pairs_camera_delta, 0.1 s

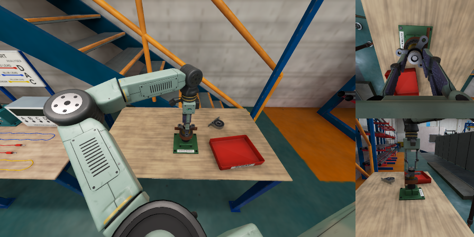R 47 23 606, 0 74 67, -1 -67 74, 38. Base. Camera 602, 0 -74 -68

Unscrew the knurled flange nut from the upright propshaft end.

rotation rx=+0.0 ry=+21.7 rz=+20.0 | base forward=+0 left=+0 turn_left=+0.0
